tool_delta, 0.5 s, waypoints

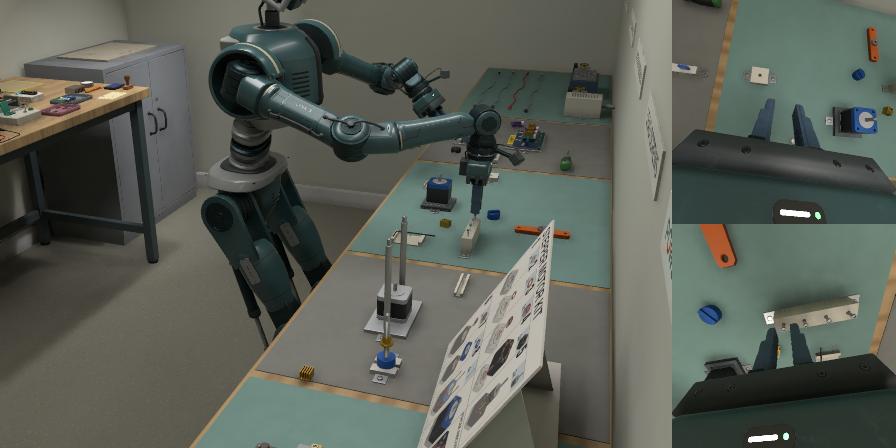R 328 638 1581, -1 100 0, -30 0 -95, 19. L 318 565 1972, 61 74 -28, -42 0 -91, 26. Base. Camera 714, 0 40 92, 100 0 0

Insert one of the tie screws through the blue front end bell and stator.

R501500509
